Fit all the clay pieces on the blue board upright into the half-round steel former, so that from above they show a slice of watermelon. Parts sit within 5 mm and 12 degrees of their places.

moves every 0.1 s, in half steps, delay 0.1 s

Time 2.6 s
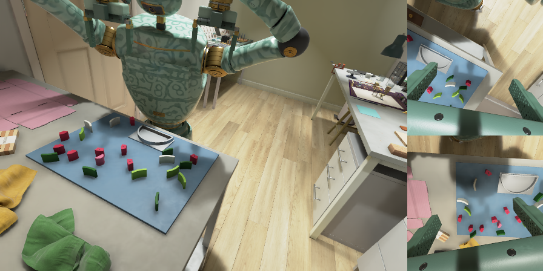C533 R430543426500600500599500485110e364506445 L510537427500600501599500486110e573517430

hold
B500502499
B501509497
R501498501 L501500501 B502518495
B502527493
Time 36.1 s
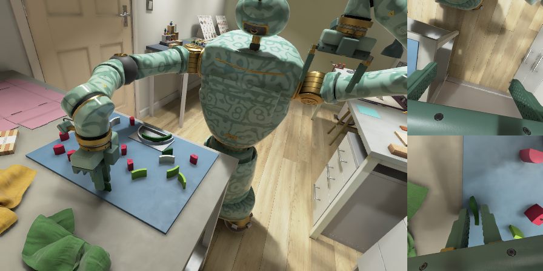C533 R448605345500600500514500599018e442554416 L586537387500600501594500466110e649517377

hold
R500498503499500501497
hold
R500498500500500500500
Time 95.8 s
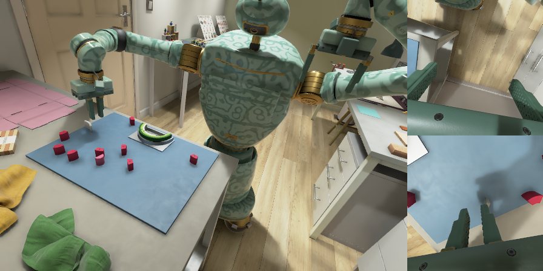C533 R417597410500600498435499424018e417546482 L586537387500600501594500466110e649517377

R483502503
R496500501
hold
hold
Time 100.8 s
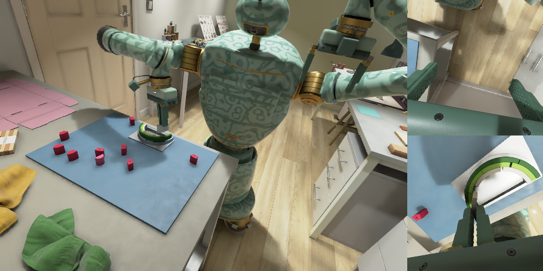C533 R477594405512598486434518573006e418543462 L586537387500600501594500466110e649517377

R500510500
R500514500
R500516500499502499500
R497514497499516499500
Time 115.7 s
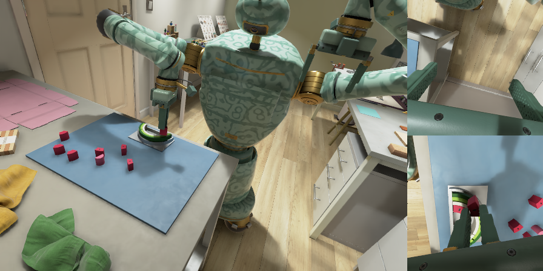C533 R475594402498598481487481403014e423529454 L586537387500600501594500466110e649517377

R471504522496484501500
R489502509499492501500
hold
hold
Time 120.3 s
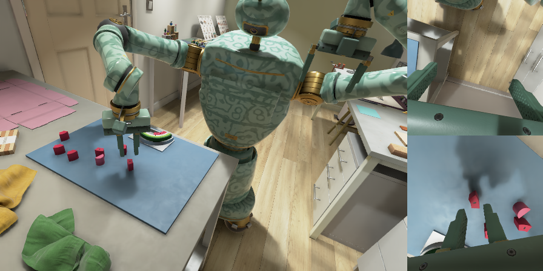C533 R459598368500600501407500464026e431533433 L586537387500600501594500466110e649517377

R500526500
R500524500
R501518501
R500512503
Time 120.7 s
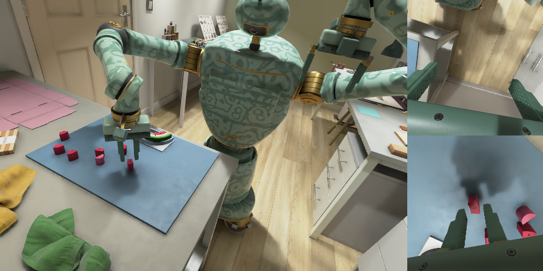C533 R459603368500600501407500464026e430536432 L586537387500600501594500466110e649517377

hold
hold
R500498500500502500486
hold
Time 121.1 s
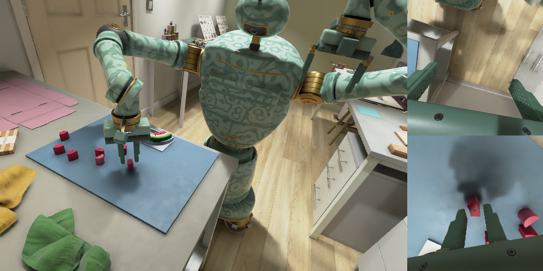C533 R458605368500600501407500464026e430537432 L586537387500600501594500466110e649517377

hold
hold
hold
R501498501500498500497
hold
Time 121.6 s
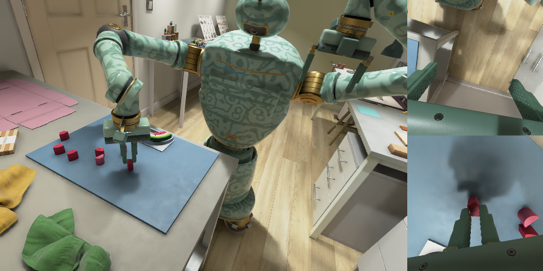C533 R458605368500600501406500465014e430537432 L586537387500600501594500466110e649517377

hold
R500488503
R500474506499500501500
R504460524497492503500
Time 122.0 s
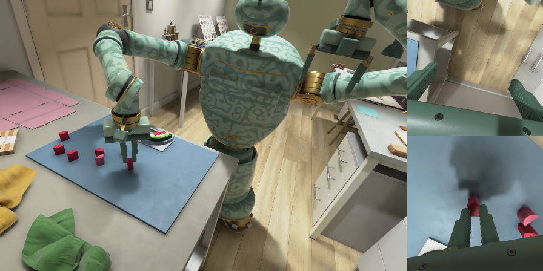C533 R458603368500600501407500464014e430537432 L586537387500600501594500466110e649517377

R508450547496482507500
R511456572494472511500
R515468593494462514500
R517484603492458514500
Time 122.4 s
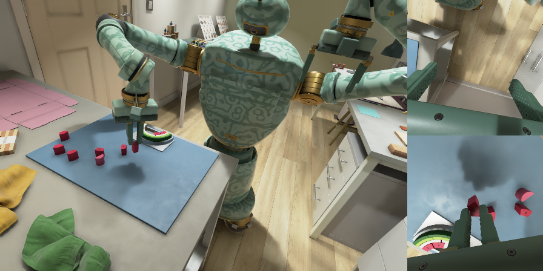C533 R460594380494600496414493450014e427531441 L586537387500600501594500466110e649517377

R517496603490458513500
R518504599492460511500
R516504589492464511500
R511504564493474507500
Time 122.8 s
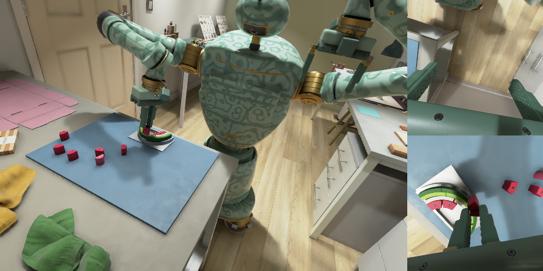C533 R464594401487598485434480427014e421531457 L586537387500600501594500466110e649517377

R507502535497486503500
R504502516
hold
hold
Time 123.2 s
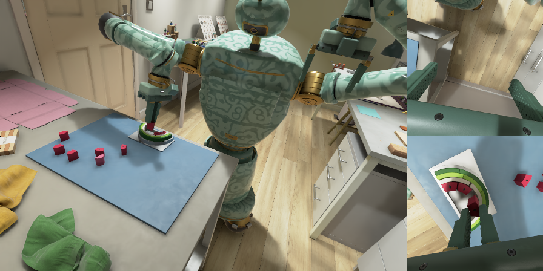C533 R465594408486597481442477422014e419533465 L586537387500600501594500466110e649517377

hold
R500504500
R500508500499500499500
R500514500
R500518500497498500500e500502500
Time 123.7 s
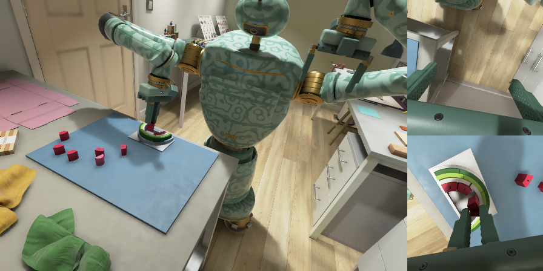C533 R465595408487597481442477422014e419533465 L586537387500600501594500466110e649517377

R500522500499494501500
R501522499500490500500
R503520497500486500500
R503516497500482500500
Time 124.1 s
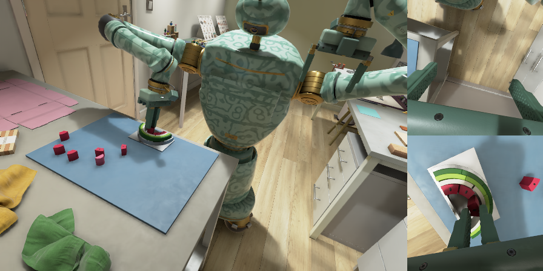C533 R466600407487597480445476420014e419534464 L586537387500600501594500466110e649517377

R503512497500486500500
R501508499500492500500
hold
R500502500500500500504
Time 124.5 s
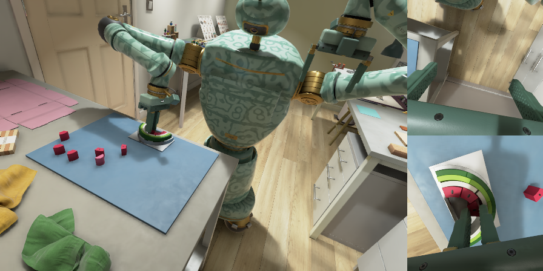C533 R466603407489597479453477415014e418536464 L586537387500600501594500466110e649517377

hold
hold
hold
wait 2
R501490501
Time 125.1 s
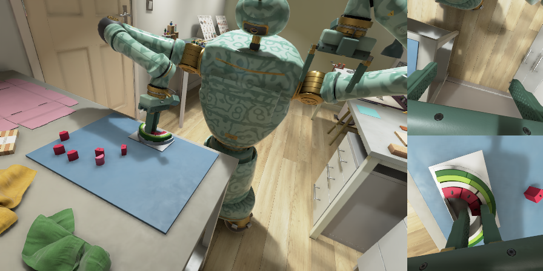C533 R466603406489597479453477415018e418536464 L586537387500600501594500466110e649517377

R499480501501500501508
R496472496501506501500
R490472487504518499500
R476478471508538494500
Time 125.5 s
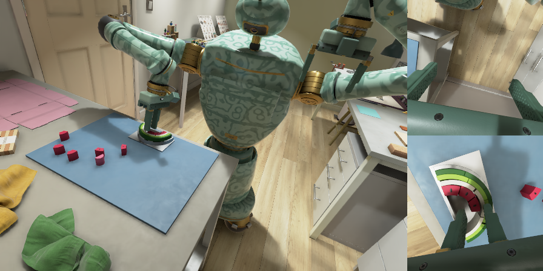C533 R465600406488597480452477415026e419534464 L586537387500600501594500466110e649517377

R463488452510558490500
R457498441513570487500
R455502437511576486500
R457504438507574484500e509500462
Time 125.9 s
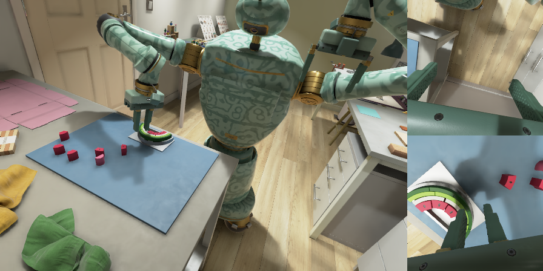C533 R458597397490599492422487439026e420533457 L586537387500600501594500466110e649517377

R461504445504566484500e510504467
R473502462503546489500
R484502479500526494500
R494500492
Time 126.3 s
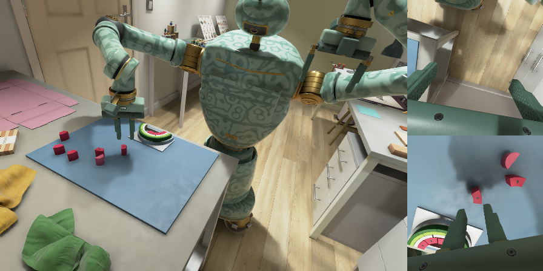C533 R450598385500600501402500481026e422534450 L586537387500600501594500466110e649517377

R499500499500502500500
hold
R501498501
hold
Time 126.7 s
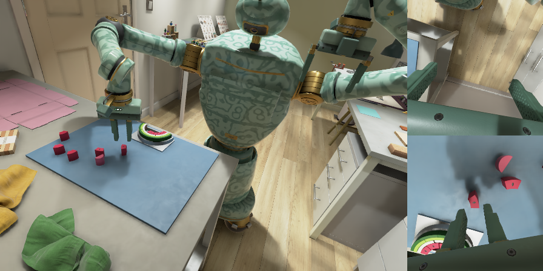C533 R450598384500600501401501486026e422534450 L586537387500600501594500466110e649517377

hold
hold
R501498501
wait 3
R500510500
R500520500
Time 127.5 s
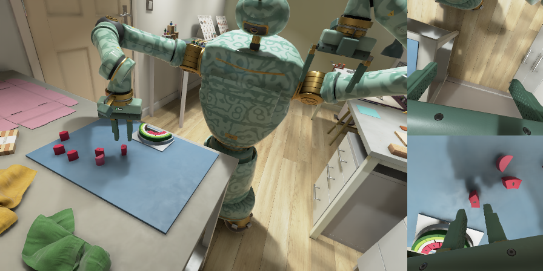C533 R450598384500600501401500486026e422534450 L586537387500600501594500466110e649517377

R500526500
R501524501
R500518503
R499512501
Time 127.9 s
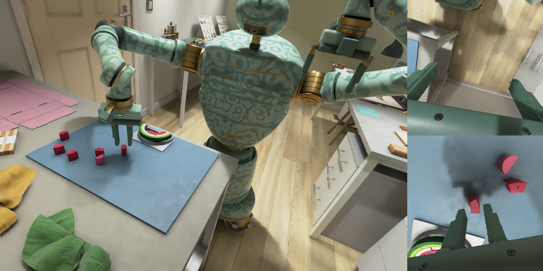C533 R450603384500600501401500486026e422537449 L586537387500600501594500466110e649517377

hold
hold
R501498501500500500486
hold
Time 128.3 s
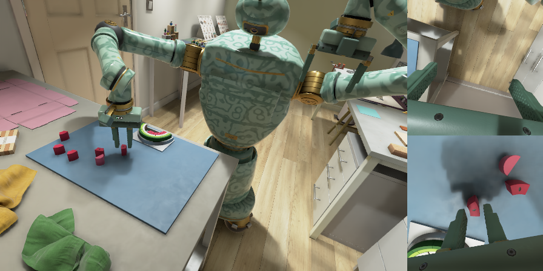C533 R450605384500600501401500486026e422538449 L586537387500600501594500466110e649517377

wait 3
R501498501500500500497
hold
hold
R500488500
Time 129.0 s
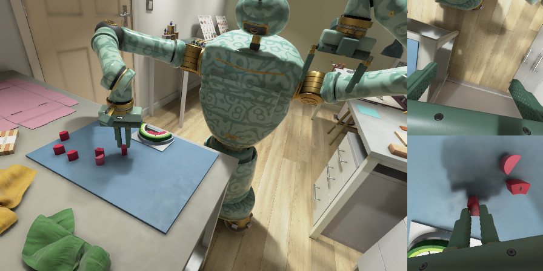C533 R450604384500600501401500486014e422537449 L586537387500600501594500466110e649517377

R501476504499500501500
R512460523497496506500
R520452545499492510500
R535458570497488517500
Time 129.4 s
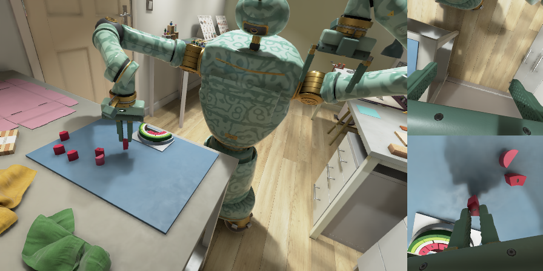C533 R451598387497600500401497484014e422535451 L586537387500600501594500466110e649517377

R543472587496484521500
R545486591496484521500
R542496586496486518500
R529502562497490514500
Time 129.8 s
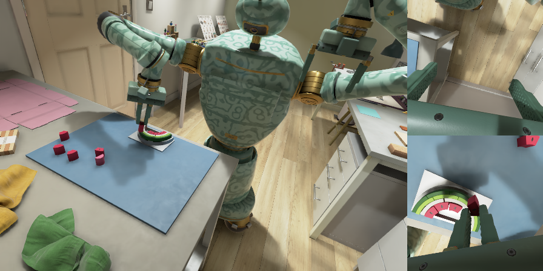C533 R460593405483598495405482474014e421531459 L586537387500600501594500466110e649517377

R516502535500494508500
R507502515
R504500504500498500500
hold
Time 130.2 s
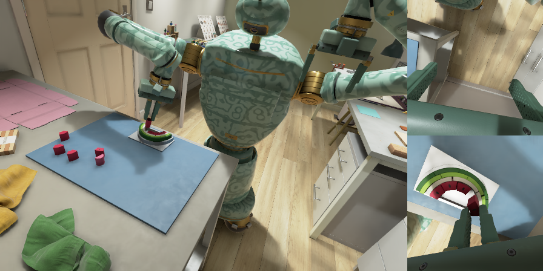C533 R463594412477597493408476470014e420530461 L586537387500600501594500466110e649517377

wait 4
R500500500
hold
hold
hold
R500504500
R500510500499500499500
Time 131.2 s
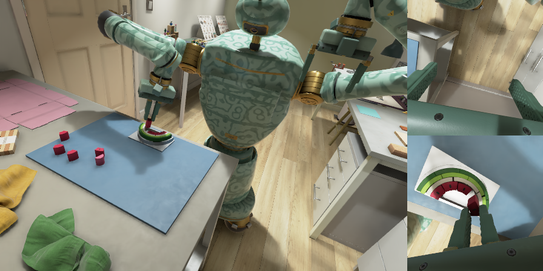C533 R463594412478597493408477470014e420531461 L586537387500600501594500466110e649517377

R500514500
R500518503e499500501
R500522500500496500500e501500496
R500522497500490500500e499510496
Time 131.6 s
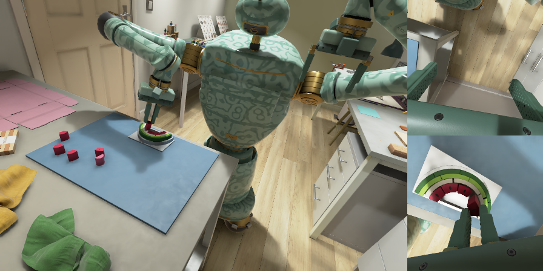C533 R463597412478597492407477470014e420532460 L586537387500600501594500466110e649517377

R499520496500484500500
R500516497500482500500
R500512497497486500500
R500508500500492500500
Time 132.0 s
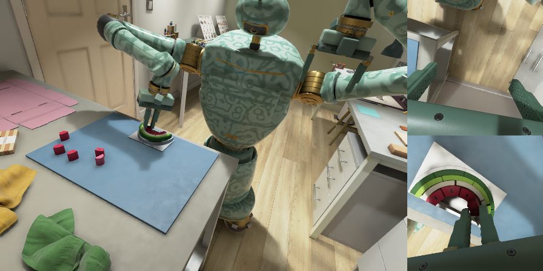C533 R463602410479597490411477461014e420534460 L586537387500600501594500466110e649517377

R500504500500496500500
R500502500500500500504
hold
hold
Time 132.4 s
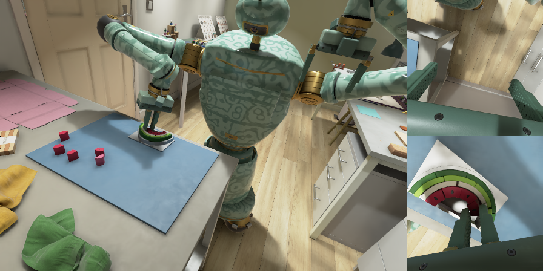C533 R463603410480597489412477458018e419534460 L586537387500600501594500466110e649517377

hold
hold
hold
R501490501
R500480500501498501508
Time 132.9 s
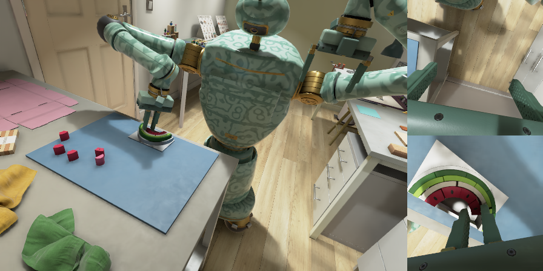C533 R463603410480597490412477458018e419534460 L586537387500600501594500466110e649517377

R494470494503494500500
R487466485503486497500
R469474464503468494500
R451486444506452491500
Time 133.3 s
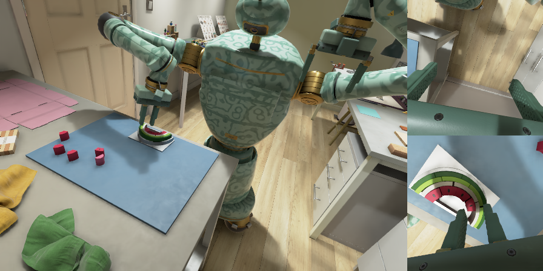C533 R461597408482598489416479450026e420532462 L586537387500600501594500466110e649517377

R438494431510442490500
R434500427511438491500
R434504427511436491500
R436506429511436494500
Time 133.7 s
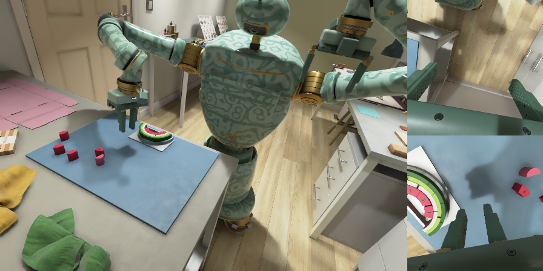C533 R446596391495600492449491415026e420533460 L586537387500600501594500466110e649517377

R437506430513438496500e519486443
R441508437511444497500
R459506457507460499500
R477504478503476500500
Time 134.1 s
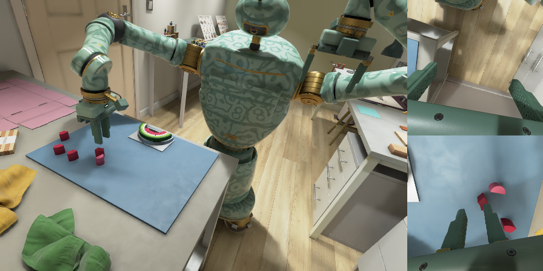C533 R435598379501600499483499402026e423531450 L586537387500600501594500466110e649517377

R490502490
hold
hold
R501498501
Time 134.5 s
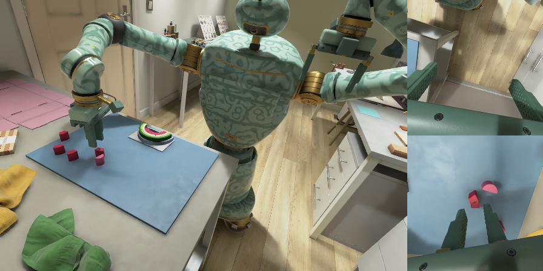C533 R433598376501600500490500401026e424532447 L586537387500600501594500466110e649517377

hold
hold
R501498501500500500492
hold
hold
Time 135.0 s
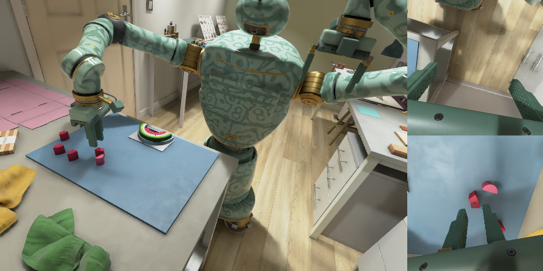C533 R433598377500600500490500401018e424531447 L586537387500600501594500466110e649517377

hold
R499504501500498500500
R500516500
R500524500500498500500
R501526501
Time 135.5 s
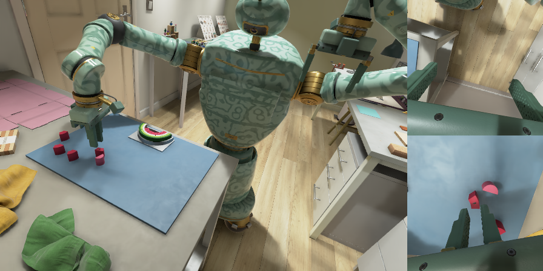C533 R433600376500600500490500400018e424532447 L586537387500600501594500466110e649517377

R500520503
R500514503
R500508500
R500502500
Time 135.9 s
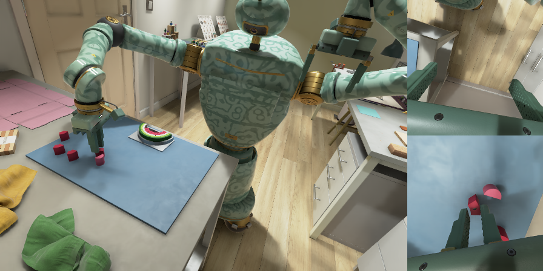C533 R433604377500600500491500400018e424534446 L586537387500600501594500466110e649517377

hold
R501498501500500500494
hold
hold
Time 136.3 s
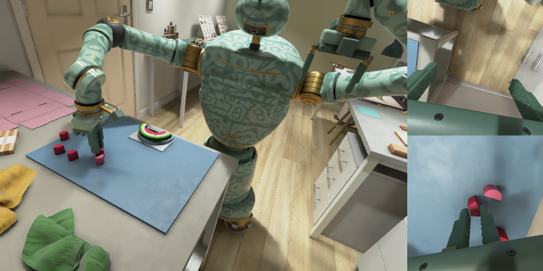C533 R433605377501600500491500400014e424535446 L586537387500600501594500466110e649517377

hold
R499486501500500500497
R499474501
R501460501
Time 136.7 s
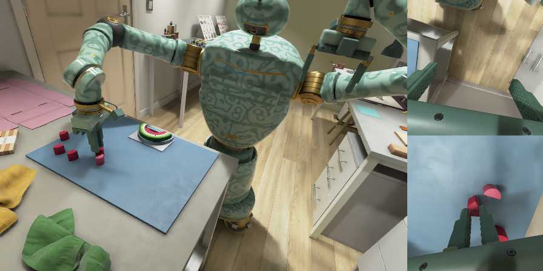C533 R433603376501600500491500400014e424534446 L586537387500600501594500466110e649517377

R503450503500502500500
R509454511499514501500
R517468522496528501500
R530484535494546503500
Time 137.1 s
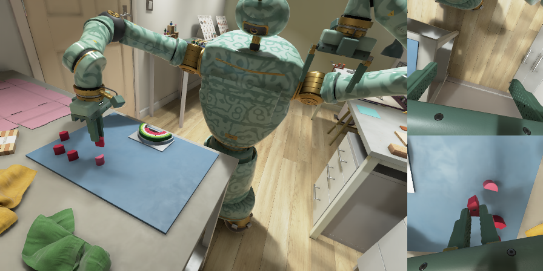C533 R434594378500600499484499401014e424530448 L586537387500600501594500466110e649517377

R539494546493562501500
R544498552492570503500
R544498555493574504500e491502538
R544498555494574506500e493500530
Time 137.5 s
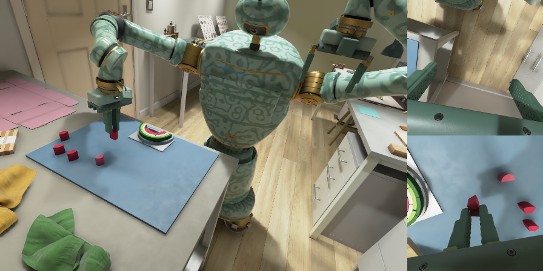C533 R443593388496600494442493419014e421531457 L586537387500600501594500466110e649517377

R543498556494574506500e496498524
R543500556494574509500
R544500558497574509500
R544502558497572509500
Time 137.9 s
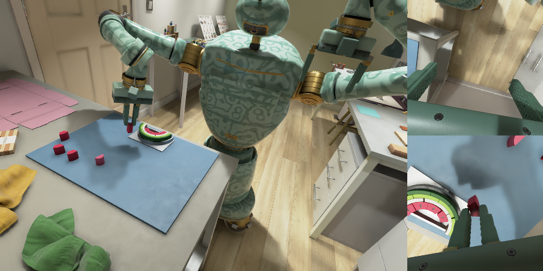C533 R452593400486599495409485462014e420531462 L586537387500600501594500466110e649517377

R543502556497572509500
R543504556500570508500
R539504552501564507500
R529504536501546504500
